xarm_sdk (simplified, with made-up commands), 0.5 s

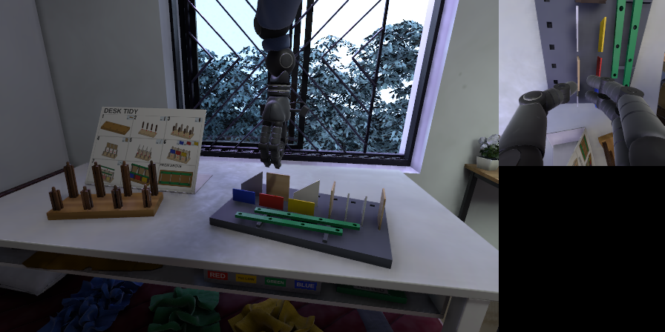R 853 -438 150, -4 0 -100, -100 8 4, 14, tips 0 -19 177, 15 18 178, -15 18 178. Base. Camera 147 -626 367, 89 34 -31, 36 -93 1
arm.set_servo_cartesian([852.8, -437.7, 150.2, 177.9, 0.1, -94.8])
arm.set_gripper_position(81)
arm.move_thumb(0.0, -19.4, 177.0)
arm.move_index(15.2, 17.5, 177.8)
arm.move_middle(-15.2, 17.6, 177.8)
base.move(0.0, 0.0, 0.0)

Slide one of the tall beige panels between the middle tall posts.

arm.set_servo_cartesian([858.2, -447.9, 135.3, 177.9, -0.3, -92.2])
arm.set_gripper_position(82)
arm.move_thumb(0.0, -19.5, 177.4)
arm.move_index(15.2, 17.9, 177.9)
arm.move_middle(-15.2, 17.9, 177.9)
